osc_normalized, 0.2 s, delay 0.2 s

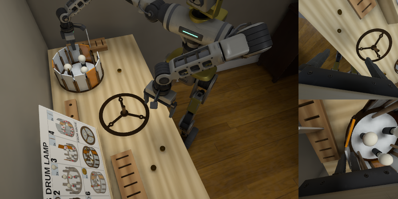R 287 -638 123, 0 0 -100, 61 79 0, 15. L 441 50 247, 0 0 -100, 0 -100 0, 110. Base. Camera 874 255 969, -50 -29 -81, -55 84 4

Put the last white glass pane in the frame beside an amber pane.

[-0.047, -0.006, 0.174, -0.001, 0.000, -0.126, 0.61, 0.000, 0.000, 0.000, 0.000, 0.000, 0.000, -1.00, 0.000, 0.000, 0.000]
